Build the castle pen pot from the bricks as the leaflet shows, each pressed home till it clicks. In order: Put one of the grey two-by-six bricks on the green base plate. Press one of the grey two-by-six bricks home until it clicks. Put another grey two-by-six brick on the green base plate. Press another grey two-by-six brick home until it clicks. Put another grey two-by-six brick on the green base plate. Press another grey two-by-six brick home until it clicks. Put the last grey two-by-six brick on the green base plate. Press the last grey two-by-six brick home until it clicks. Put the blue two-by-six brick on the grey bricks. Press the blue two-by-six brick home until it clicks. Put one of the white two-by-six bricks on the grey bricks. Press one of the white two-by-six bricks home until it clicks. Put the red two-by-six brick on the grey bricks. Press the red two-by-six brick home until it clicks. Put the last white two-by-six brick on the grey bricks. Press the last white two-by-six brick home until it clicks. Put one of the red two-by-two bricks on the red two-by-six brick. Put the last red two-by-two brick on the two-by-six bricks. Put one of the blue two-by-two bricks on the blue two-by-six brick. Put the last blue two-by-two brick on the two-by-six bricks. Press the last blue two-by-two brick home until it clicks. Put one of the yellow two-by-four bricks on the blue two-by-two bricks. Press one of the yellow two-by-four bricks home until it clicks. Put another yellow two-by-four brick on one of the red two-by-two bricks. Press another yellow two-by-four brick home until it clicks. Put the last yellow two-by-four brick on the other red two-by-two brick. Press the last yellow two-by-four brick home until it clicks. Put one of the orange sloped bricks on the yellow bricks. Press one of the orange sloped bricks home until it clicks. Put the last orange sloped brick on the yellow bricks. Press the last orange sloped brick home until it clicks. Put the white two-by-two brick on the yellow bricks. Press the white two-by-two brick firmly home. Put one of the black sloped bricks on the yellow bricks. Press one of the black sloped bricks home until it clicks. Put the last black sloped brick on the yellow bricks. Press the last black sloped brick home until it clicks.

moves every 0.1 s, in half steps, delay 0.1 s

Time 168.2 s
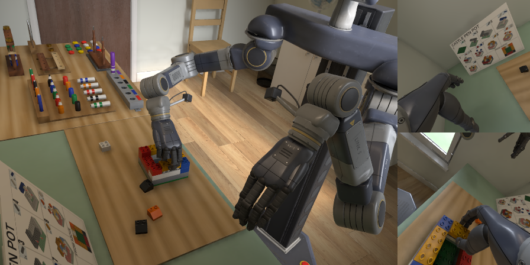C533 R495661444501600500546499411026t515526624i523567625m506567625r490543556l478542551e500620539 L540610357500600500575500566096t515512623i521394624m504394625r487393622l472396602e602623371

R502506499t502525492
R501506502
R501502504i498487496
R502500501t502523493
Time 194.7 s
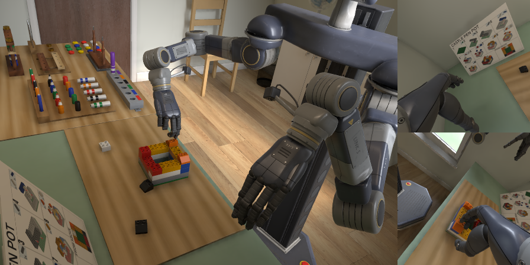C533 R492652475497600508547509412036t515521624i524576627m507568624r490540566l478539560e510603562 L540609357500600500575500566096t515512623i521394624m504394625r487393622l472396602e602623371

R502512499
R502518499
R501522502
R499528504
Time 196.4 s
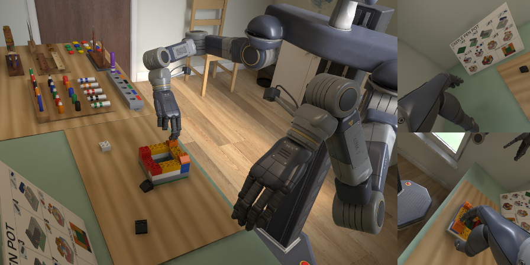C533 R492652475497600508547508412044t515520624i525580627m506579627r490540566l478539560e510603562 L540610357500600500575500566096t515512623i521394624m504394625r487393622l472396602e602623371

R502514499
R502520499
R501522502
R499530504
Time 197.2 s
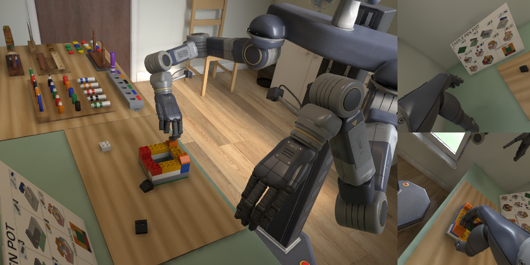C533 R493654473498600505547505412032t515520624i523567622m506567623r490540566l478539560e511606561 L541609357500600500575500566096t515512623i521394624m504394625r487393622l472396602e602623371

Ri501510504m501510504
Ri501511504m501511504
R493534512i501512504m501512504
R492510515i501513505m501513505
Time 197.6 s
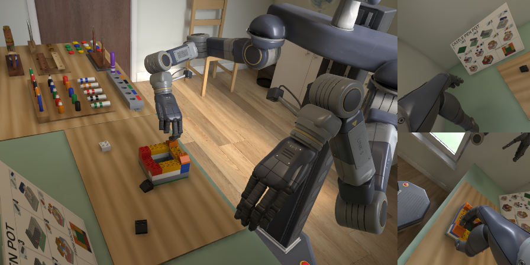C533 R493654474498600504547505412033t515521624i523568623m506568623r490540566l478539560e511606561 L541610357500600500575500566096t515512623i521394624m504394625r487393622l472396602e602623371

R490484517507504504500t500496501i501517504m501516504e497474505
R488478510505520503500i501515502m501514502e503472510
R485480504502538501500t500497500i500504499m500505499e513484515
R476486503498558501500i499494498m499495498e523490523
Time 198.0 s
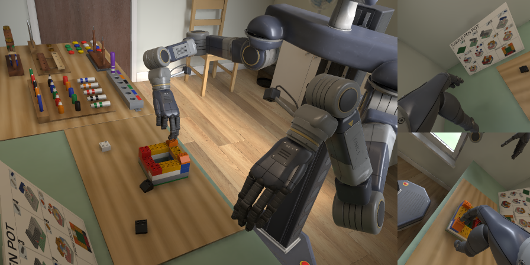C533 R490651476498600508537508407053t515517625i525586628m507585628r490540566l478539560e513602564 L540610357501600500575499566096t515512623i521394624m504394625r487393622l472396602e602623371

R463494502496574501500i499492498m499492498e528494525
R448502500496580501500i500494499e519492517
R434510500496582501500e509490510
R417518501494582502500i500499500m500499500e495494497
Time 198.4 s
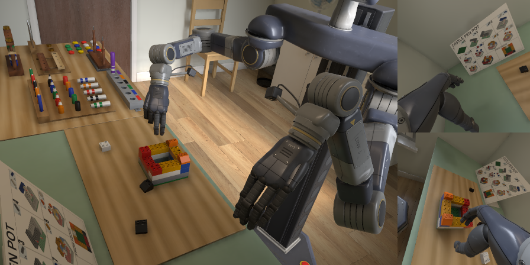C533 R480651476502600505482506402045t515517624i524577626m506578625r490540566l478539560e517601568 L540609357500600500575500566096t515512623i521394624m504394625r487393622l472396602e602623371

R402524501495580504500m500499500
R392530499497570503500
R387534499499558502500
R392540499499544502500e458520454
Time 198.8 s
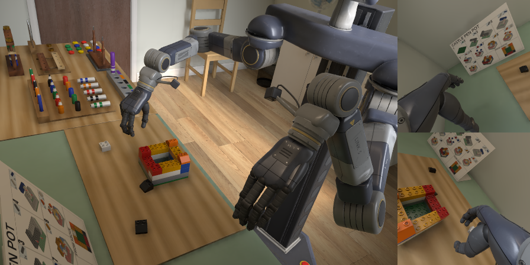C533 R457656476502600501433502426045t515517624i524577626m506577625r490540566l478539560e511602562 L540609357500600500575500566096t515512623i521394624m504394625r487393622l472396602e602623371

R400544499499534504500e462518455
R423542501501524504500
R450536500501514502500
R475520501
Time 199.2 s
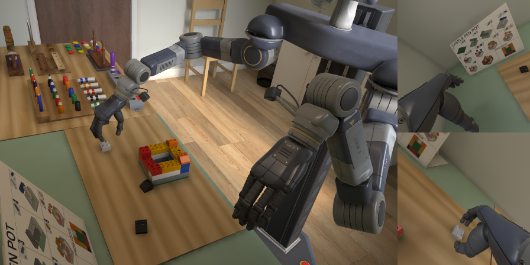C533 R438665476501600500418501443045t515517624i524577626m506577625r490540566l478539560e504606554 L540610357500600500575500566096t515512623i521394624m504394625r487393622l472396602e602623371

hold
R502498499
hold
hold
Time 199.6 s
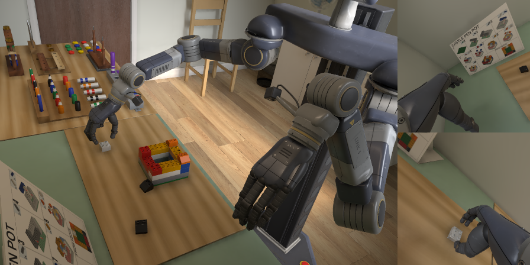C533 R436667476501600500417501444045t515517624i524577626m506577625r490540566l478539560e504607553 L540609357500600500575500566096t515512623i521394624m504394625r487393622l472396602e602623371

hold
R502508501
R504518501501502502500
R502526501
R502526499t500504500i500495500m500496500
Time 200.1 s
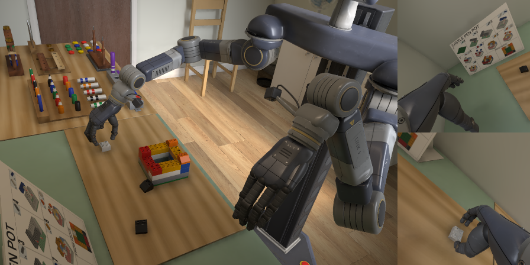C533 R436670476500600500416500445045t515517624i524577626m506577625r490540566l478539560e504609553 L540610357500600500575500566096t515512623i521394624m504394625r487393622l472396602e602623371

R502520499m500495500
R502512499t500508500i500491500m500491500
Rt500510500i500494500m500495500
R504502501t500504500i500494500m500495500
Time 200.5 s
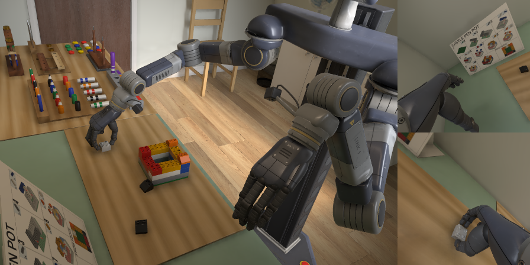C533 R435674476500600500416500445032t515523624i524569626m506570625r490540566l478539560e505611552 L540610357500600500575500566096t515512623i521394624m504394625r487393622l472396602e602623371

R502498501t500499500i500498500m500499500
R504492501t501511497i499492498m500493498r500501499l501501499
R514466498t502525492i498487496m500488495r500500497l501500497e495478505
R527436494t503533488i498484495m499485494l501500497e497464513
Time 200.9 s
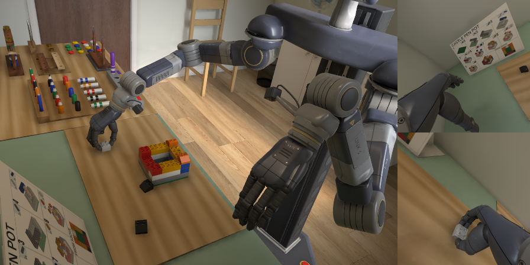C533 R436673476500600500416500445027t515525624i524567626m506567625r490540565l479539559e505609553 L540610357500600500575500566096t515512623i521394624m504394625r487393622l472396602e602623371

R554424487500502500500t503531489r500500497l501500497e503466518
R579428480500504500500t503531489i498483495m499485494r500500497l501500497e508470521
R595440475500504500500t503529490i498484495r500500497e509478518
R601450474500504500500t503528490i498485495m500486495r500500497l500500498e505484511
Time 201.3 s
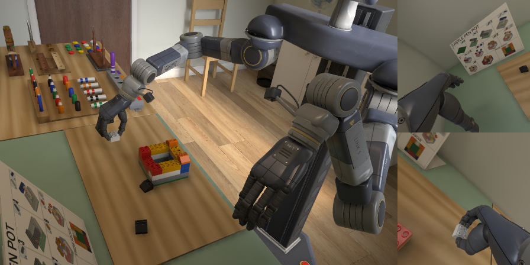C533 R449658472500600500415500447026t515526624i524566626m506567625r490540561l480539555e507603558 L540609357500600500575500566096t515512623i521394624m504394625r487393622l472396602e602623371

R605462474500506500500t503526492i498486496m500488496r500500497l500500498e501490504
R607470474499506498500t502524493i498488496m500489496l500501498e495492497
R611476473499504498500t502522493r500501498
R611482473500504500500t502521494i499489497m499490496l500501499
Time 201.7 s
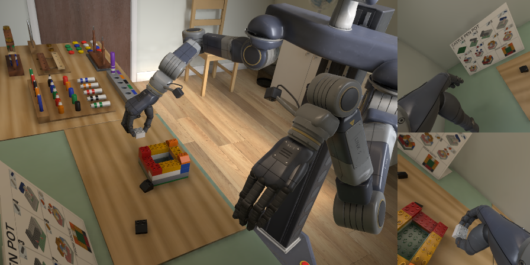C533 R472650467500600500413500450026t515525624i523566625m507567625r491540558l479540552e506601558 L540610357500600500575500566096t515512623i521394624m504394625r487393622l472396602e602623371

R606490472500504500500t502520494l500501499
R601498474501504498500r499501499e464506452
R578508480501504498500l500501499
R552516487
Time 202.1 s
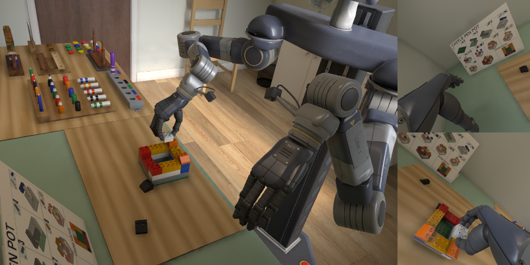C533 R495648461500600500412500453026t515525624i524566626m506567625r490541557l479541551e500603549 L540610357500600500575500566096t515512623i521394624m504394625r487393622l472396602e602623371

R529512494t502522493r500502499
hold
hold
Rt502523493i498488496m500489496
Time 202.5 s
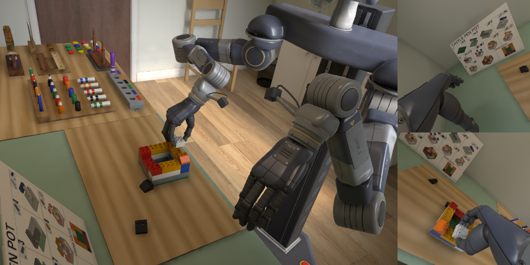C533 R500651460500600500411500454026t515525624i524566626m506567625r490543556l478541551e499605547 L540610357500600500575500566096t515512623i521394624m504394625r487393622l472396602e602623371

R500502500
R502516499500502500500
R504528499
R504530499t502524493i499487497
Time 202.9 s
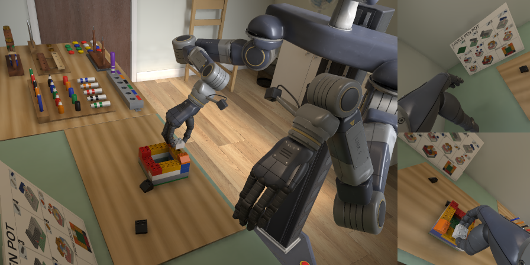C533 R500654460500600501411501454026t515525624i523566625m506567625r490543556l478541551e500607547 L540610357500600500575500566096t515512623i521394624m504394625r487393622l472396602e602623371

R504526501
R502516499
R499504498
R498500501t503522493i498489496m499490496
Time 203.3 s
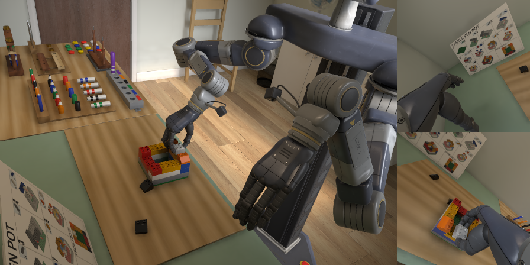C533 R500658459500600500411500454026t515525624i524566626m507566625r490543556l478541551e500609547 L541609357500600500575500566096t515512623i521394624m504394625r487393622l472396602e602623371

R499502502
R501502504t503521494i499490497m499491497e500496500
R505500505t502523494i499489497m500491497e499494502
R505500503t502525492i499488496m500489496
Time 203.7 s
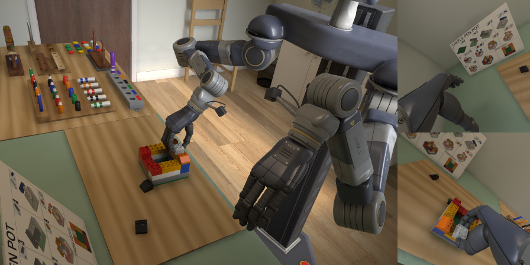C533 R500658460500600500411500454026t516525624i524566625m506567625r490543556l478541551e501608548 L540610357500600500575500566096t515512623i521394624m504394625r487393622l472396602e602623371

R506504498t503528490i498485495m500486494
R504508499t503533487i497482494m499484493
R502510499500500500500m499484493
R502514499t504534487i498482494
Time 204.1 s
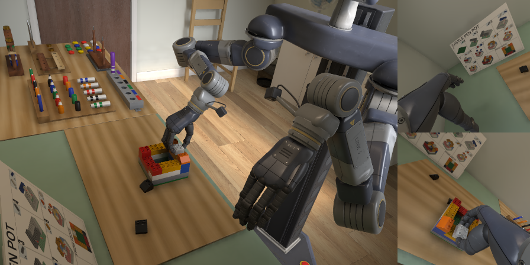C533 R500658460500600500411500454025t515526624i523566625m506566625r490543556l478541551e500609547 L541609357500600500575500566096t515512623i521394624m504394625r487393622l472396602e602623371

R500516500
hold
R502512499
R502512499
hold
